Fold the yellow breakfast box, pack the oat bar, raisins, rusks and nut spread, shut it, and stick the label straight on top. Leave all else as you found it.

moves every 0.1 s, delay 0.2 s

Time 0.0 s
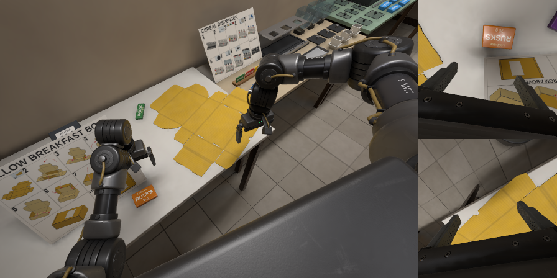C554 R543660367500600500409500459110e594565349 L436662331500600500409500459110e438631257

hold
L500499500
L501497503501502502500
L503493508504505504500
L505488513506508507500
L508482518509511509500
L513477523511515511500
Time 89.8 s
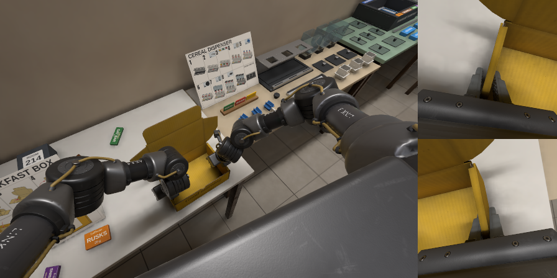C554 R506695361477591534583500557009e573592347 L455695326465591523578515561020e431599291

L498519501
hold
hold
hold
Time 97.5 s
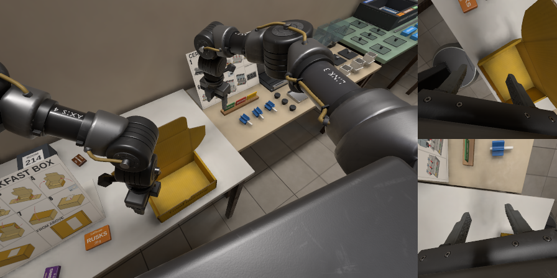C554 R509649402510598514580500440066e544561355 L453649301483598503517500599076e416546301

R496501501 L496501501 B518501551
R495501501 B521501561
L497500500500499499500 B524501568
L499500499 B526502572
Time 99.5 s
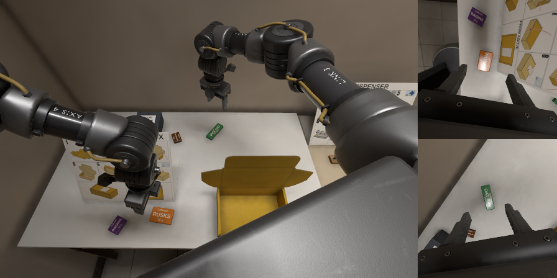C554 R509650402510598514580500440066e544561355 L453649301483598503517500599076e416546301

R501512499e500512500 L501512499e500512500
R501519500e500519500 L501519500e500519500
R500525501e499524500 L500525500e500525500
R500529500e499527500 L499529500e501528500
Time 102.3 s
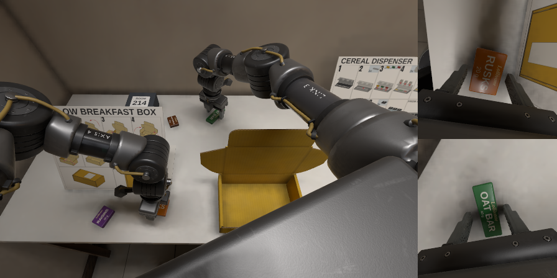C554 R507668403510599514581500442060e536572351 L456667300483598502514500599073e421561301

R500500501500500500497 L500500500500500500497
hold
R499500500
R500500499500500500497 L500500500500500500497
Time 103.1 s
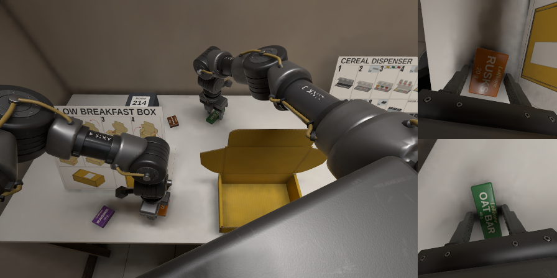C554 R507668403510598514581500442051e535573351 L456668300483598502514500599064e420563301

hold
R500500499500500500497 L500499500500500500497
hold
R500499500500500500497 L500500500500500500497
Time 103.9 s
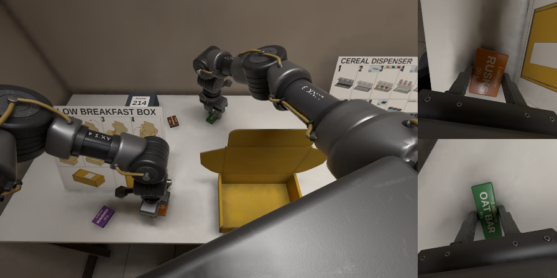C554 R507668403510598514581500442039e535573351 L456668300483598502514500599056e420563301

hold
R500500500500500500497
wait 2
R500498500 L500498500
R500487500 L500487500
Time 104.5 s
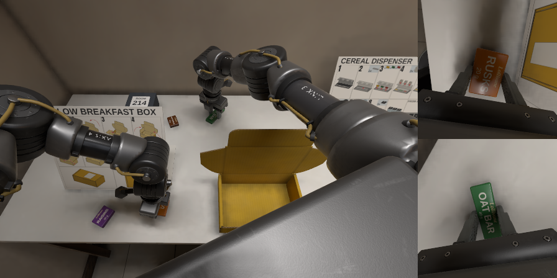C554 R507668403510598514581500442036e535573351 L456668300483598502514500599055e420563301

R500474500 L500474500e497477502
R501466500 L500467500e497471502
R500467499 L501468500e498470502
R501478499 L500479500
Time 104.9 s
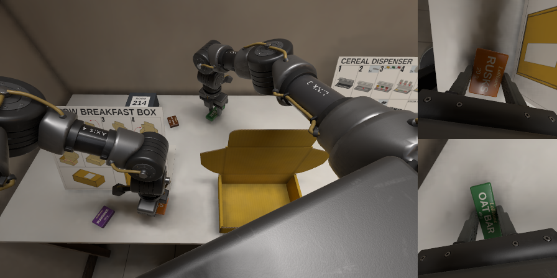C554 R507662403510598514581500442036e537570352 L456662300483598502515500599055e420559301

hold
hold
hold
hold
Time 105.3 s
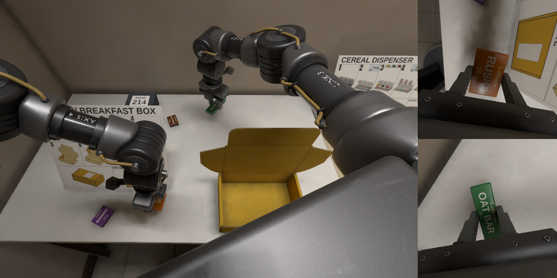C554 R507653403510598514581500442036e541564354 L456653300483598502514500599055e419549302

hold
hold
R500499499 L501499499
hold
hold
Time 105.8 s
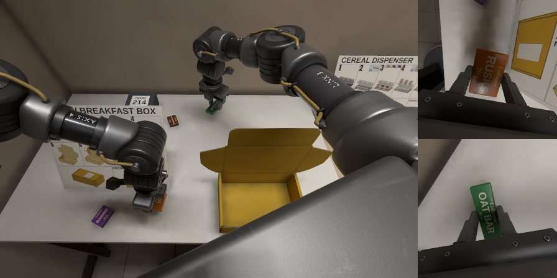C554 R507653403510599514581500442036e541564354 L456653300483598502514500599055e419550302

L500500500
hold
hold
R500497500500491500500 L489494495500493499500
R500494499500480500500 L476486490500486499500
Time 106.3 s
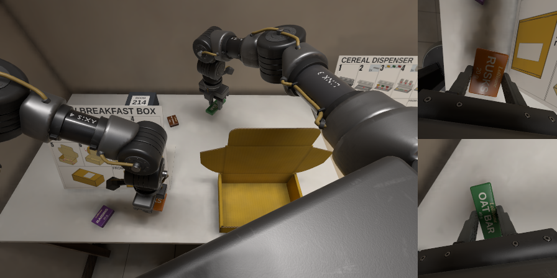C554 R507653403510599514581500442036e541564354 L456653300483598502515500599055e420550302

R501490499500470500500 L463479485500479499500
R501489498500465500500 L456475482500475500500
R501489498500467500500 L453473481500473500500
R501492498500473500500 L454472481500473500500e452474474
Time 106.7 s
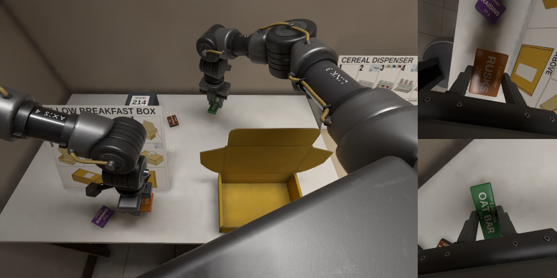C554 R508651403505599516595500468036e546561355 L446647296484599499493500600055e410546299

R501495499500484500500 L460476484500477501500e461475476
L469482487499482501500
L482490493499490501500
hold
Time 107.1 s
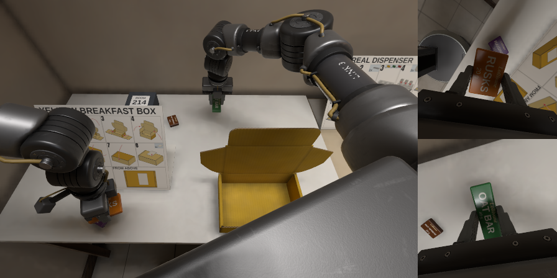C554 R508648402500598517600500500036e553557357 L429637289484599494460499592055e391536290

hold
L501500500500500500500
hold
B499500497
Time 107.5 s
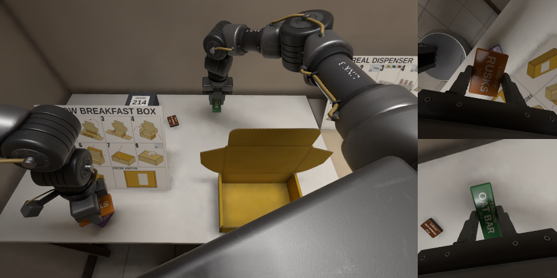C554 R508648402500598517600500500036e553557357 L426636288484598492454500589055e387534286

B496500488
B491500474
R503500499 L502499500 B485501460
R504499499 B481501449
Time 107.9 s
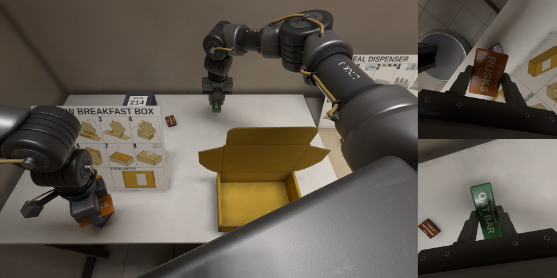C554 R508648402500599517600500499036e552557357 L426636287485599492454500589055e387534285

L503498499 B478501441
R501498499 B475501434
R500499499 B473502427
R501499499 B473502425
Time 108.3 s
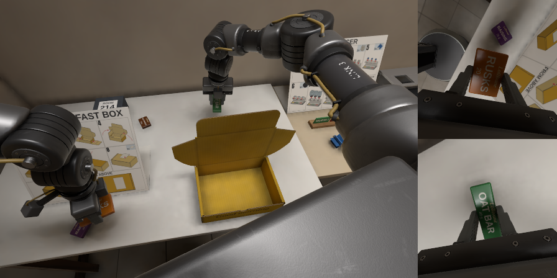C554 R508648402500599517600500499036e549557359 L426636288485598492454500589055e384534284

L502499500 B473502426
B473502429
B475502434
L498500499 B478501442
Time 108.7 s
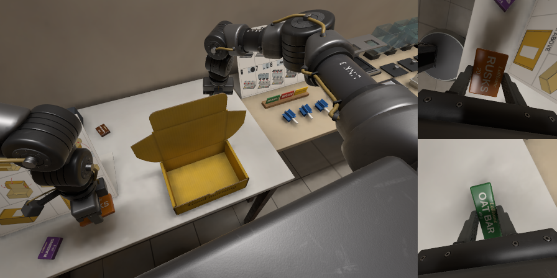C554 R509648402500599517600500499036e549557359 L426636288485598492454500589055e384534284

B482501452
R497500500 B486501461
B491501473
L499501500 B496500487
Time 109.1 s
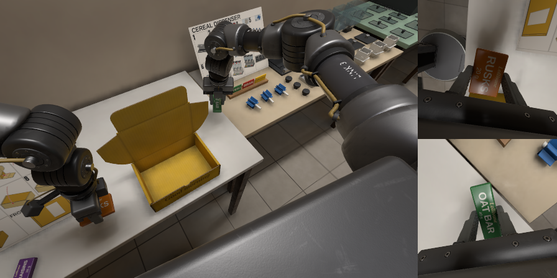C554 R508648402500598517600500499036e551557358 L426636288484598492454500589055e385534286

R497500501 L498501499
hold
hold
hold
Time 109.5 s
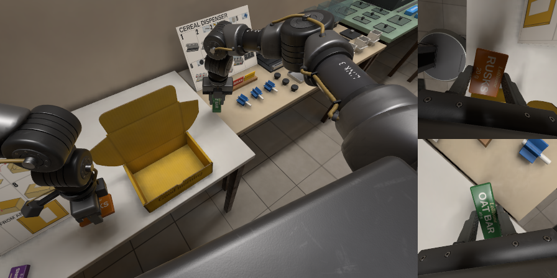C554 R508648402500598517600500499036e553557357 L426636288485598492454500589055e386534286

hold
L510500510501499501500
L518501523502497501500
R499500500 L528501535503495502500
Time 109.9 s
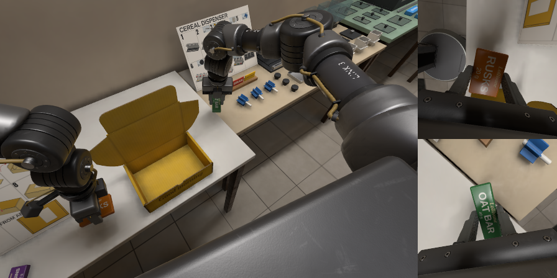C554 R508648402500598517600500499036e553557357 L426636288484598492454500589055e386534286

L535501542504494503500e544499523
L539501545505494503500e554491523
L539502546506495503500e556494520
L537506544505495503500e552504517
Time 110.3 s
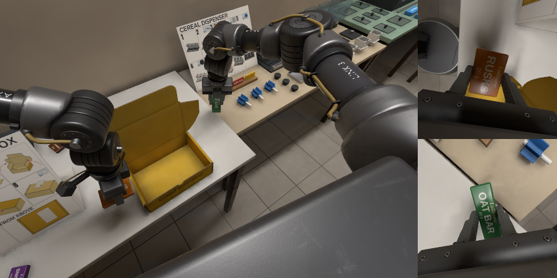C554 R508648402500598517600500499036e553557357 L438637302482598495448494585055e399535293

L533514541505495502500e546514514
L521532527504496501500e529528510
R499500500 L509548512e514543507
R500499500 L502551502e506546504
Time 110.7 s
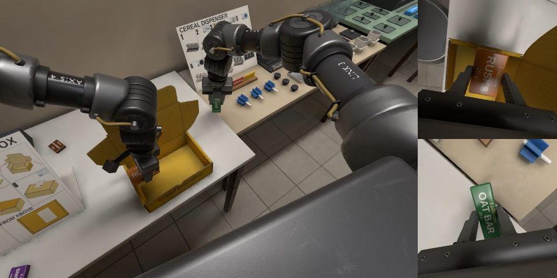C554 R508648402500598517600500499036e553557357 L451640320478598500443487581055e419535301

R500498498 L499546500
R507496488500498500500 L499536499
R514490478500497500500 L499526499500500500512e499525498
R523486465500496500500 L500514499
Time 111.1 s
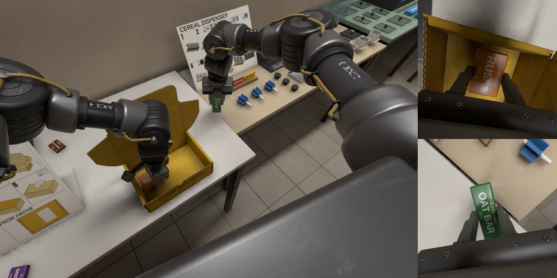C554 R508647402500598517600500500036e553557357 L453660321478598501442486580055e425552303

R526482457500494500500
R528480453499493500500
R528479452499493500500e542478493 L500498499e499500500
R526480450499493500500e535471493 L500492500e499495501
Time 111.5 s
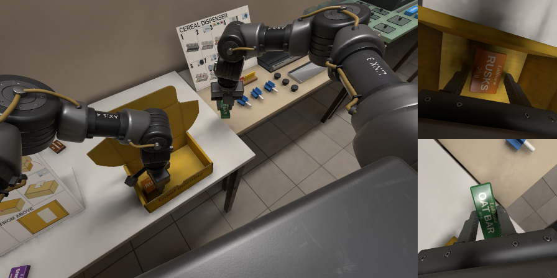C554 R517642388499598518600500507036e568554356 L453665321478598501442486580067e425559302

R520481447499492500500e526471493 L500483500e497485501
R508483445499490500500e513477495 L500471500
R496486445499488500500e495477499 L499462500
R479491451499487499500e473482505 L499455499500501500500
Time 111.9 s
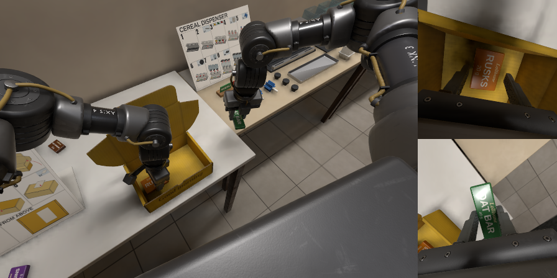C554 R526634367497598518599500517036e583544354 L453660321478598501442486580067e424556303

R463496457499487499500e455490509 L497452497500503500521
R452501464499487499500e442498509 L489461487497514498500
R448504469499488500500e439501506 L479473476494527496500
R446506473499489500500 L471486467493537494500
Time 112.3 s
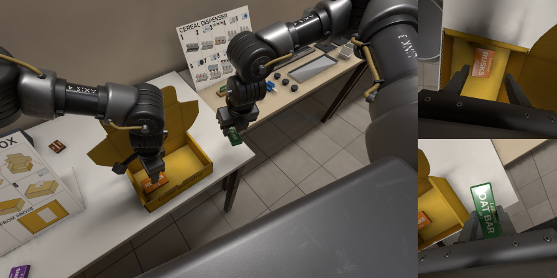C554 R517631349494598516594500534036e575538355 L452643320478598502445486582067e421543302

R445507475500489500500 L469493463493542493500
R445509477500490500500 L468496461493543493500
R445512479500491501500 L469497460494544493500
R448517482500492501500 L471497463496542493500
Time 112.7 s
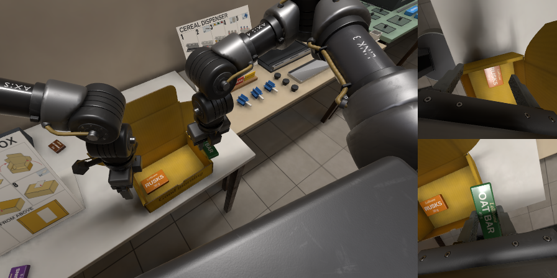C554 R495634338492599515587500549036e550539356 L441637307487599502493497600088e404534296

R454525484501493501500e452521488 L473498466497539494500
R470538490501495501500e469528491 L478498472498531495500
R487549496 L484499479498523496500
R499552500 L492499489499513498500
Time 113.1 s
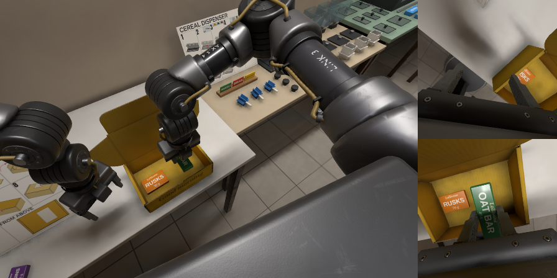C554 R476642331490598514582500558036e529546352 L430636293497600501547500588088e384533284

R503546501
R503536501500500500500
R501525500500500500511
R500513500 L499500500500500500500
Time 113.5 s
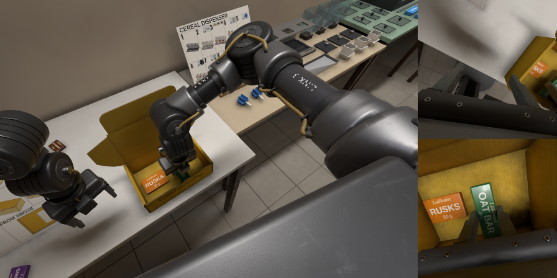C554 R474662330490598514581500559036e524561350 L427636288500600500561500580088e376533278

R500505500 L499500499
hold
R501500500 L501500500
hold
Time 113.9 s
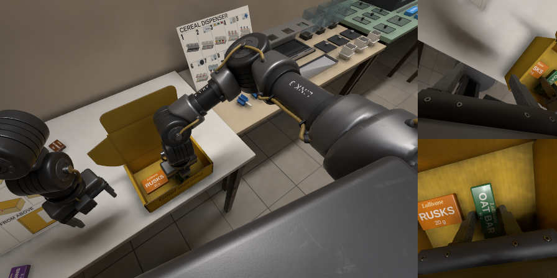C554 R474667330490598514581500559047e525566349 L427636288500600500561500580088e377533278

R500498500
R500490500
R500480500
R500468500
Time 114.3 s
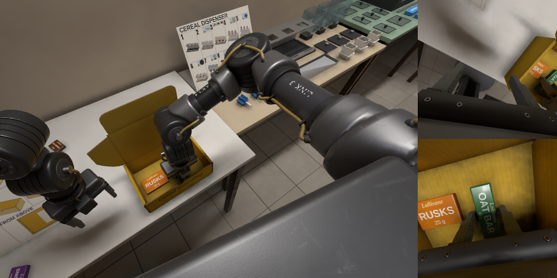C554 R474666330490598514581500559047e525566349 L427636288500600500560500580088e376533278

R500458500e500465504
R501448500500502500500
R504445502499506500523
R511447506498519502500e515455504
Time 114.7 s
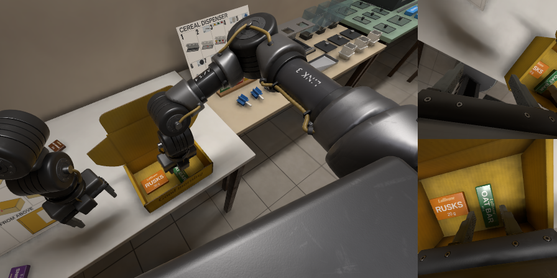C554 R474652330489598514581500558047e525557351 L427636288500600500560500580088e376533278

R520451512497533504500e522451503
R526454515497543506500e530454503
R529456516496547506500e535460502
R529456517496549507500e537456498
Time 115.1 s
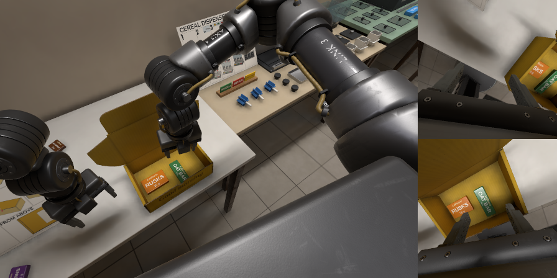C554 R479631334490598515595505530070e530538352 L427636288500600500560500580088e377533278

R528457518496548506500e536459495
R527462519496548506500e537469495
R526467522496548506500e538479496
R524475527497548507500e534479494
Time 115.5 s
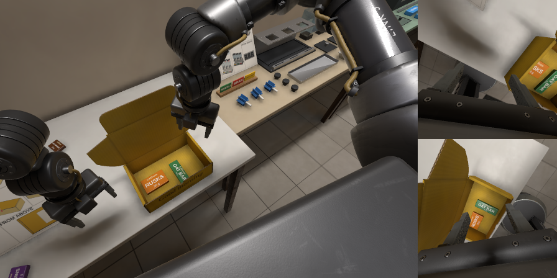C554 R491614340491598516592514465070e545521352 L427636288500600500560500580088e376533278

R522482532497549507500e530483494
R520490536497549507500e526494497
R519498540497548507500e523505501
R516508545497548507500
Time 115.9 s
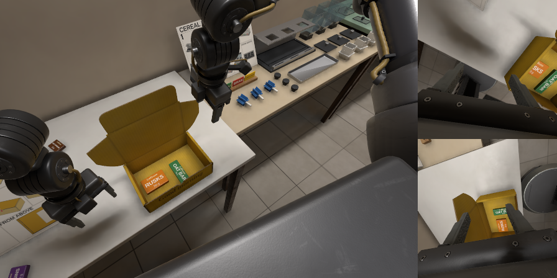C554 R500604352493598517548518414070e559513350 L427635288500600500560500580088e376533278

R514515549498547507500
R512522550498544506500
R510526550498542506500
R508529550499540506500e495526508
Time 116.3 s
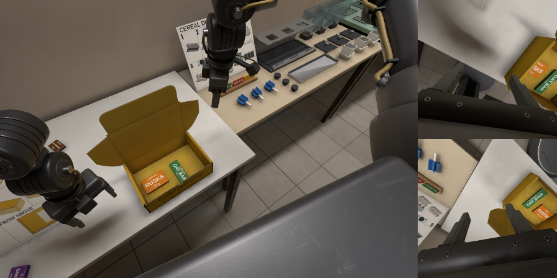C554 R506608370494598517483516403070e566518351 L427636288500600500560500580088e376533278

R507530549500538506500
R506531550500537506500
R506532549499537506500
R505531549499536505500
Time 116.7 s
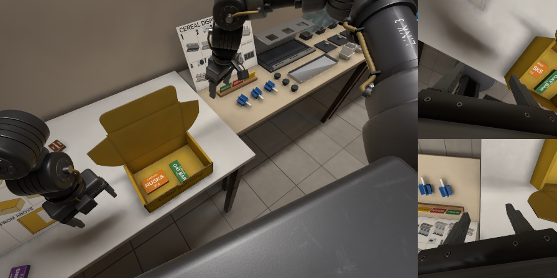C554 R510619390496598517433510426070e565528355 L427636288500600500560500580088e376533278

R505531547499535505500
R504526540500530504500
R503520531501524504500
R500510518501513502500
